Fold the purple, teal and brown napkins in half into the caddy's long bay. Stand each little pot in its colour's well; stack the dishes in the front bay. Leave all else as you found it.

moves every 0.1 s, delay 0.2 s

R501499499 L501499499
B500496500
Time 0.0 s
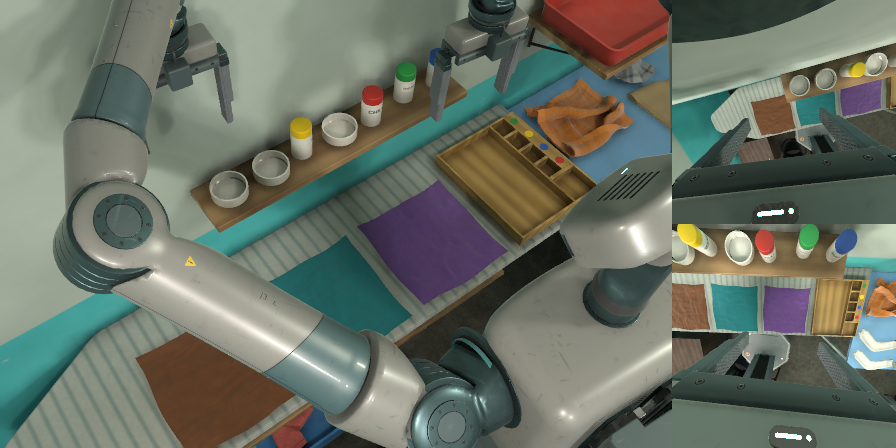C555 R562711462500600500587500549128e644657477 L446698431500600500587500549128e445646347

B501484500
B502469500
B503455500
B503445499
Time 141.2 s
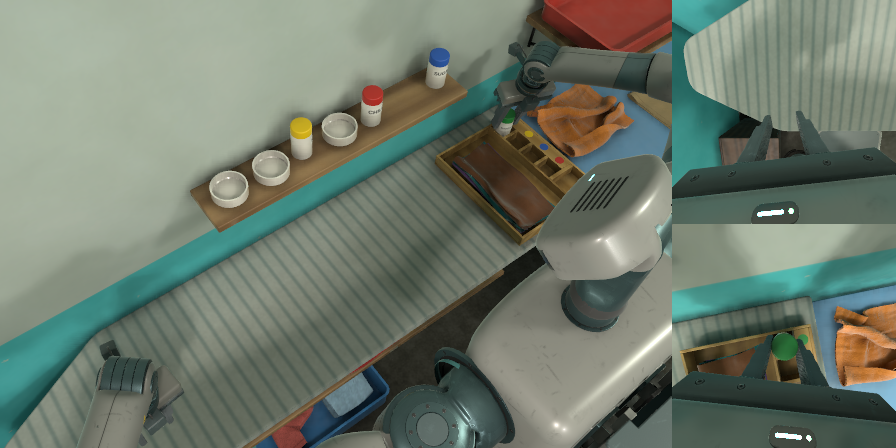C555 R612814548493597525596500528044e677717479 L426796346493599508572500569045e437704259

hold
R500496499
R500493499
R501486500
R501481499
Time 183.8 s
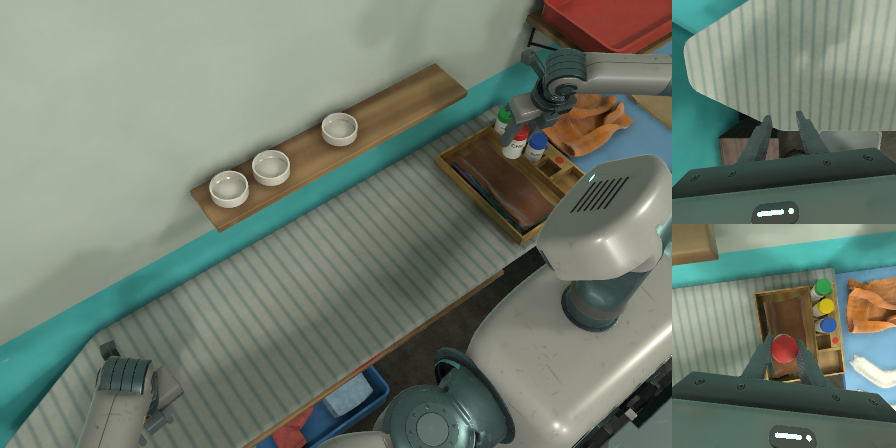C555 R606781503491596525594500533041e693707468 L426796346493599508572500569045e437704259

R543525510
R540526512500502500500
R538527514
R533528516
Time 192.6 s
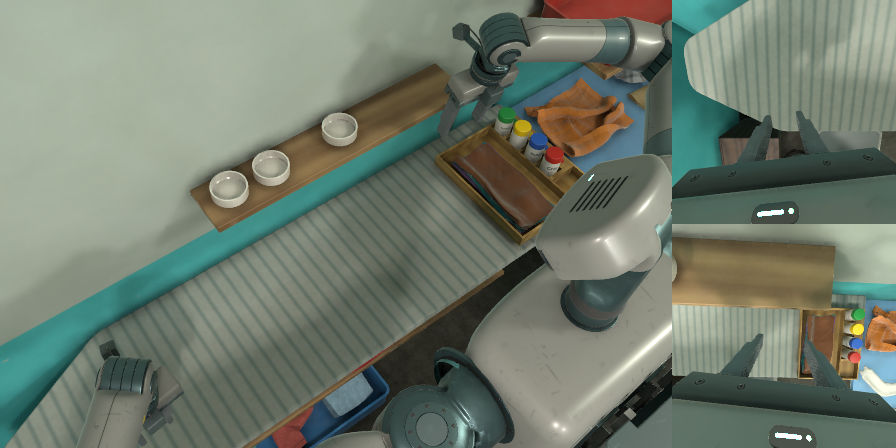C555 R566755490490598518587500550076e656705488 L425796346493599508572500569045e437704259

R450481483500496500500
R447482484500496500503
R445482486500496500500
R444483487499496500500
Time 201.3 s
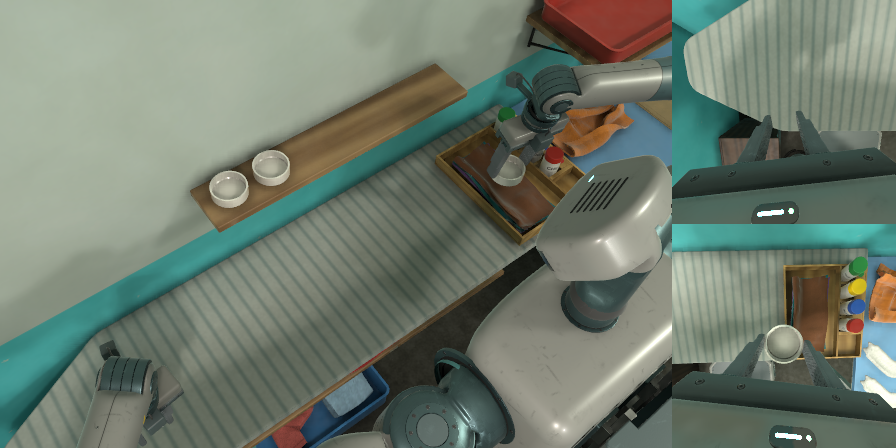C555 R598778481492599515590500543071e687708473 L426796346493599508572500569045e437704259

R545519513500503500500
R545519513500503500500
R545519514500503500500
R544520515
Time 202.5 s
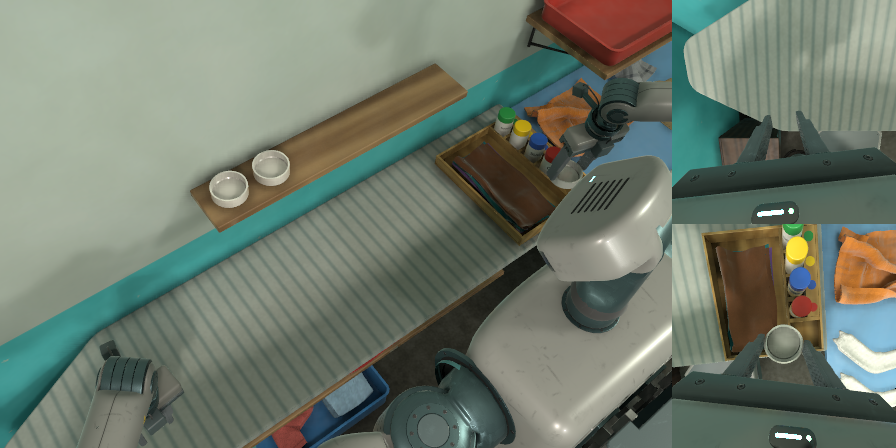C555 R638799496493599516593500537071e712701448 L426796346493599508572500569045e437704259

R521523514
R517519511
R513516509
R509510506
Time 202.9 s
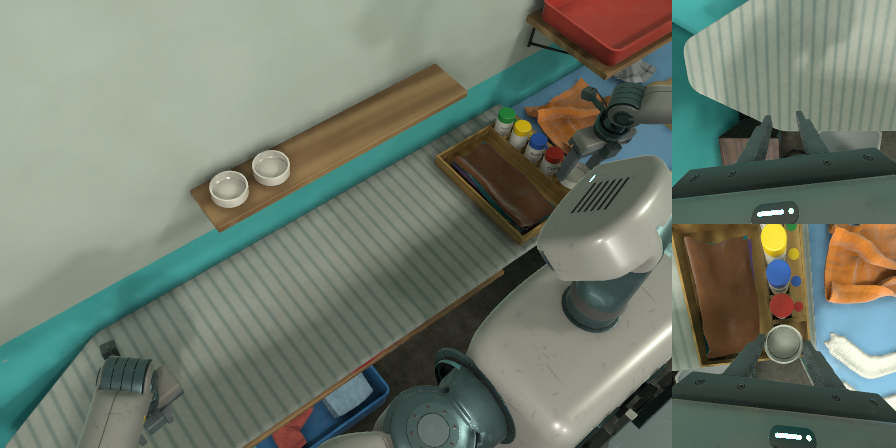C555 R646807501494599516593500537071e713701448 L426796346493599508572500569045e437704259

R506507503
R504503501
hold
hold
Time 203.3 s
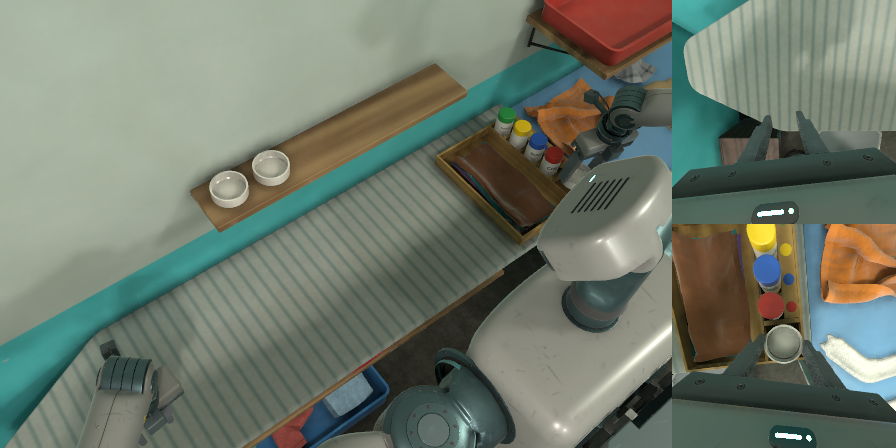C555 R649811504494598516593500536071e712701448 L426796346493599508572500569045e437704259

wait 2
R500499499500500501500
R500500499
R500501499
R500502499
R500502500
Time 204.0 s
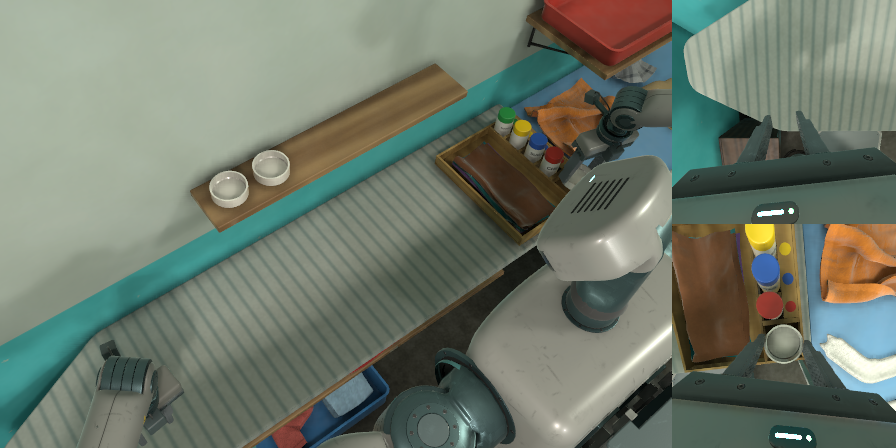C555 R649811504494598516593500536071e712701448 L426796346493599508572500569045e437704259

R500502500
R501503500
R501504499
R501505499
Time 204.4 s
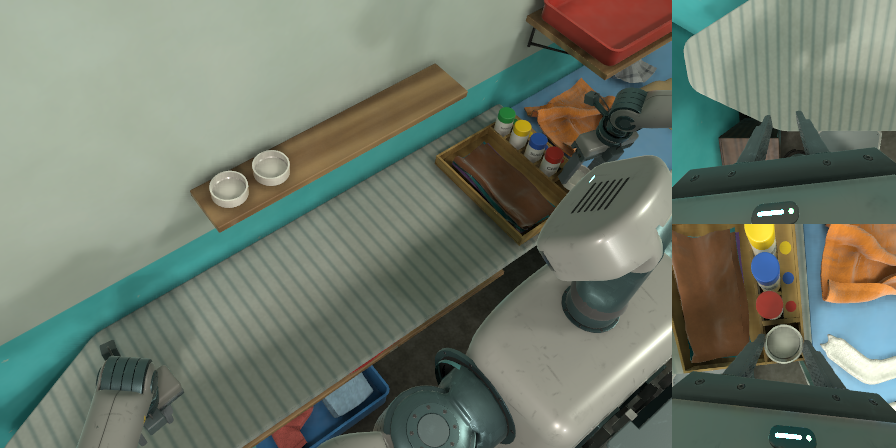C555 R649812504493598516593500536071e712702449 L426796346493599508572500569045e437704259

R500505499
R500505499
R500505499
R500505499
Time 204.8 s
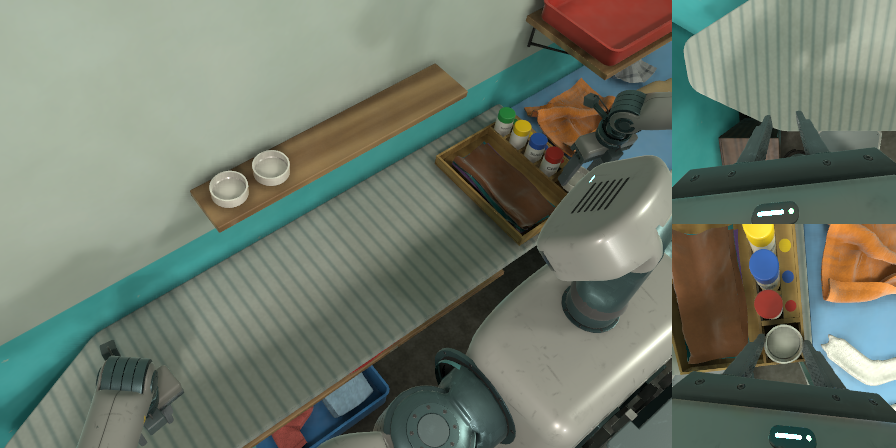C555 R650814504493598516593500536071e712702449 L426796346493599508572500569045e437704259

R500505499
R500505499
R500505499
hold
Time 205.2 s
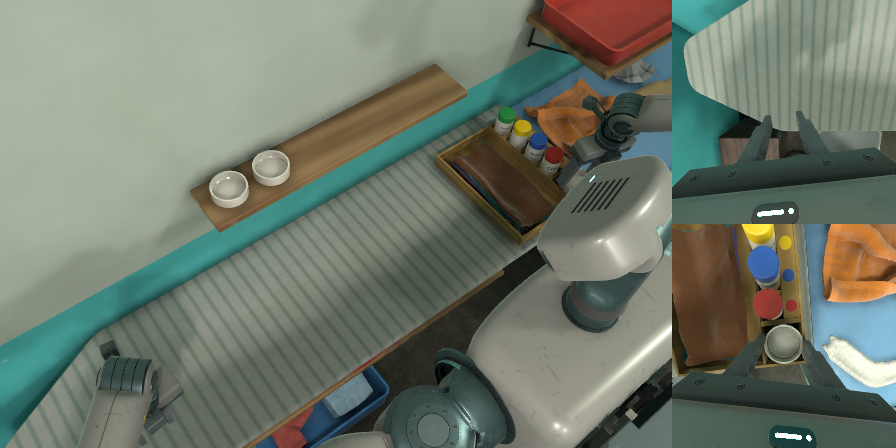C555 R649816504493598516593500536071e711703450 L426796346493599508572500569045e437704259

R501502499
R501500499
hold
hold
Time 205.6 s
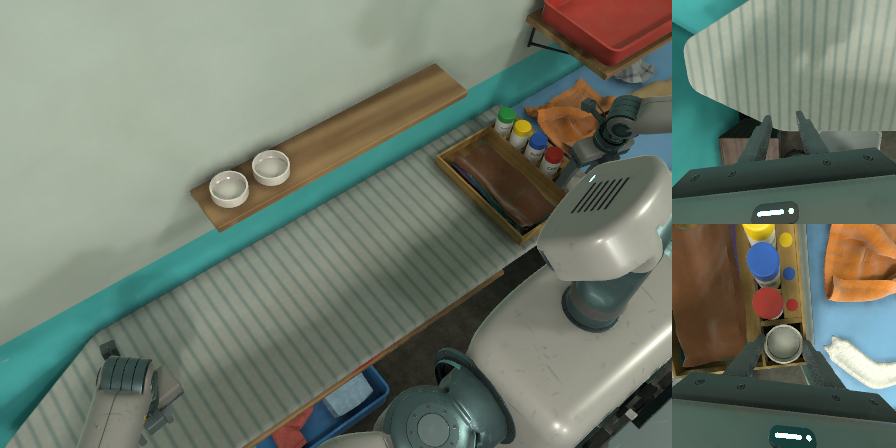C555 R649817504493598516593500536071e711703451 L426796346493599508572500569045e437704259

hold
hold
R499499499
hold
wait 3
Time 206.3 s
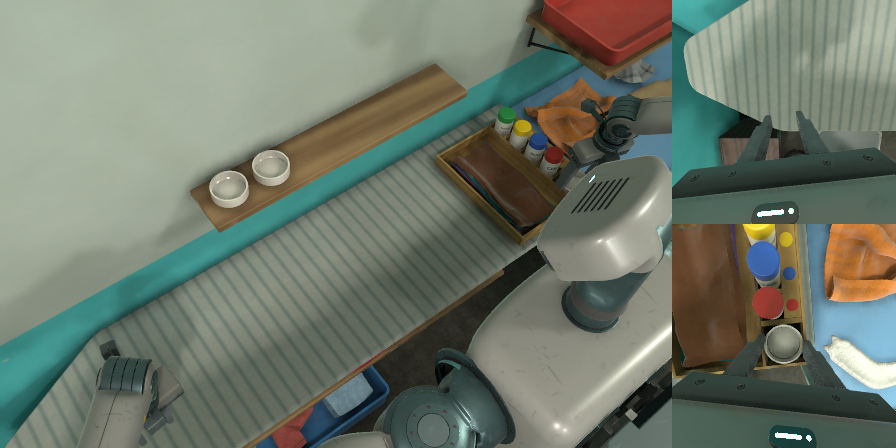C555 R649817504493598516593500536071e710703451 L426796346493599508572500569045e437704259

hold
R500499499500500500510
R500499499500500500509
hold
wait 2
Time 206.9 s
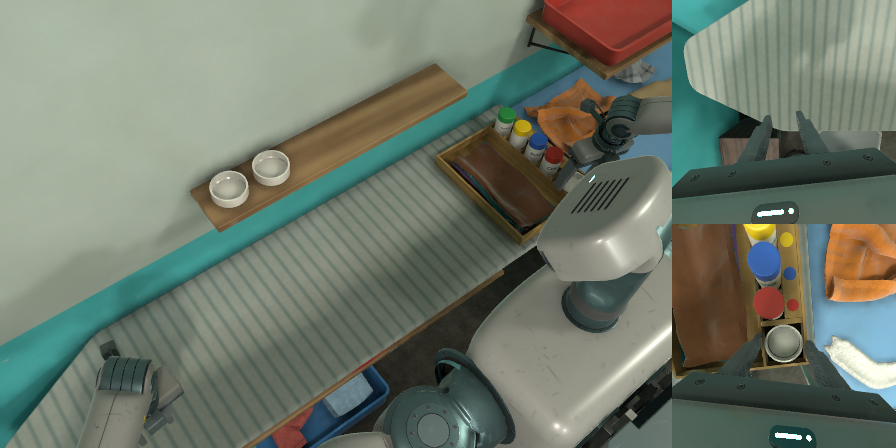C555 R649817504493598516593500536080e710703451 L426796346493599508572500569045e437704259

hold
R501497499
R501493499
R501487498
R500482497500501500500
R499477496
R496473495
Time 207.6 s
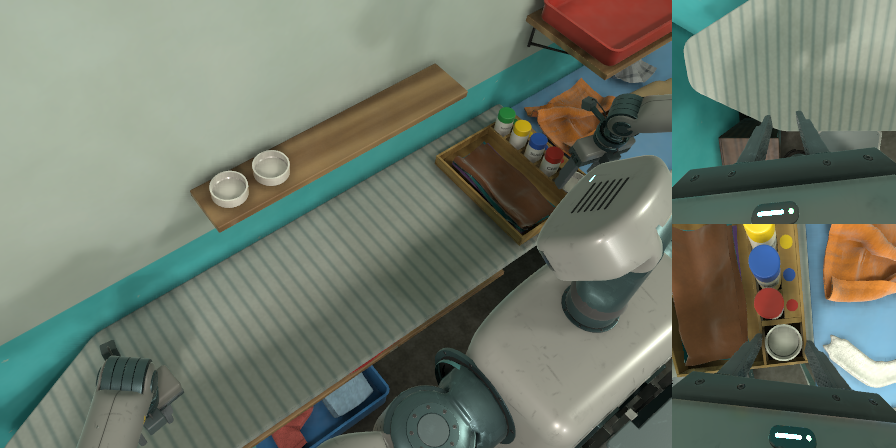C555 R649815503493598516593500536080e711703450 L426796346493599508572500569045e437704259

R490470492500499500500e506497493
R482467489e504500496
R472465485500498500500
R463465482500497500500
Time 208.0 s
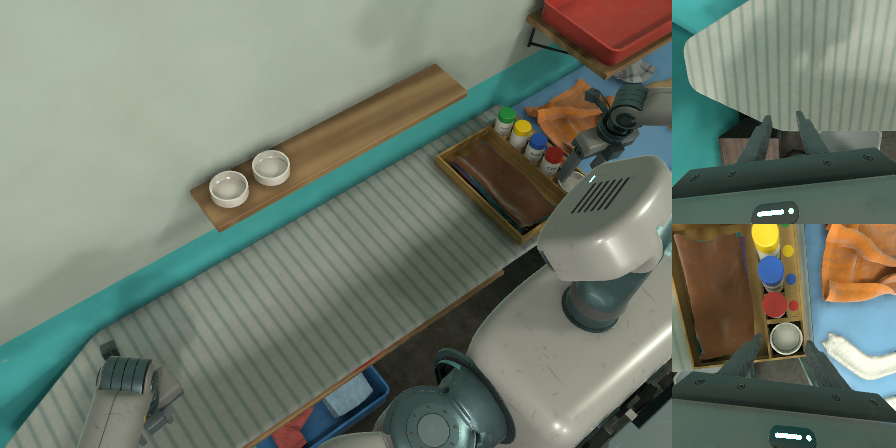C555 R647807502493598516593500536080e713701447 L426796346493599508572500569045e437704259

R455466478500496500500
R450468476500496500500
R447469475500496500500
R446471475500496500500
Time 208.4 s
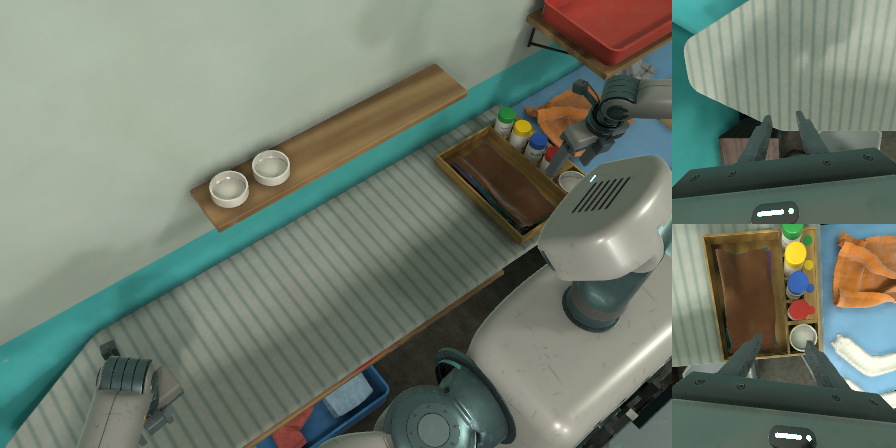C555 R635796496493598516592500539080e712701448 L426796346493599508572500569045e437704260

R447471476500496500500
R449472478500496500500
R451472479
R452473481499497500500
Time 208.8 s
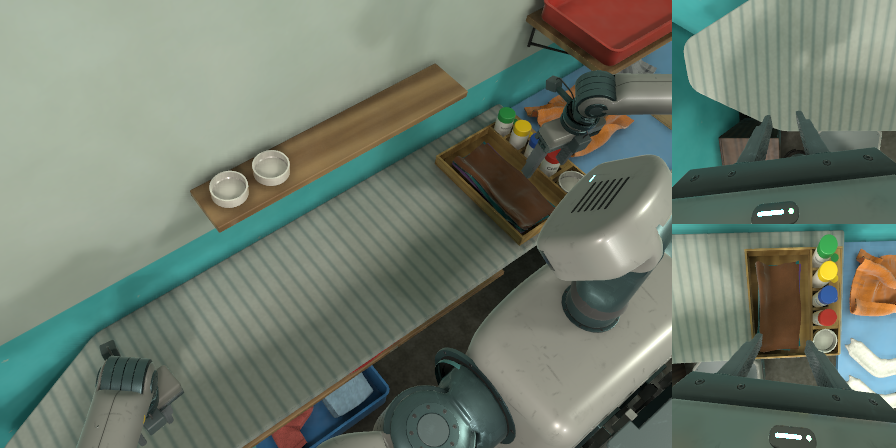C555 R618787489493598516590500543080e706704457 L425796346493599508572500569045e437704260

R452474482499497500500
R451474482500497500500e455505536
R450474483500497500500e451502536
R450474483500497500500e447500535
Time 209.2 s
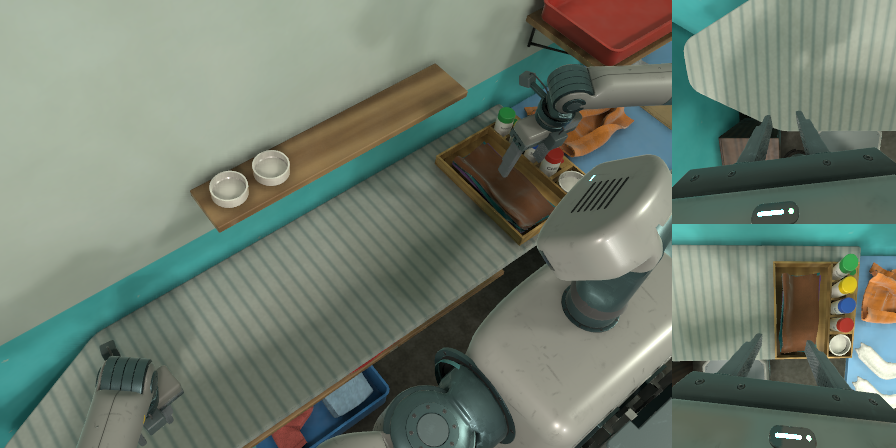C555 R602778483492599515589500546080e694708468 L425796346493599508572500569045e437704260

R449475483500497500500e443497534
R449475484500497500500e440498531
R448475485500497500500e439495528 Le500503501
R448476485500497501500
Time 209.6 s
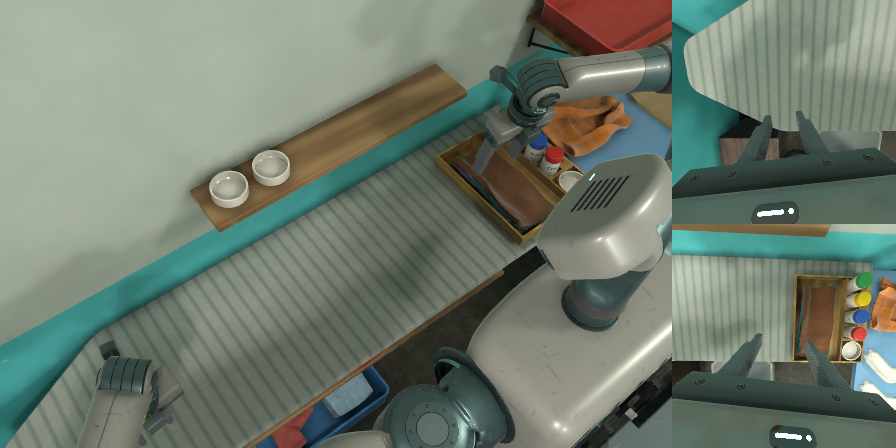C555 R586770478492598515587499549080e678708479 L425796346493599508572500569045e437704260

R448478485500497501500
R447478485
R447478486500497500500
R446479486
